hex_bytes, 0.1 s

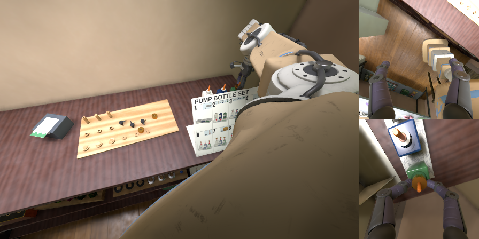R 340 522 627, 0 100 0, 17 0 99, 27, tips 0 -22 146, 0 22 146. L -462 187 -80, 0 100 0, 67 0 75, 126, tips 0 75 146, 0 -74 147. Base. Head -48 53. Camera 1467, 0 80 59, 100 0 0

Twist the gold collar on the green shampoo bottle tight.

8088027FF7F8806A92E81800800800800800800800800800800800800000800800800800800800800800800800800
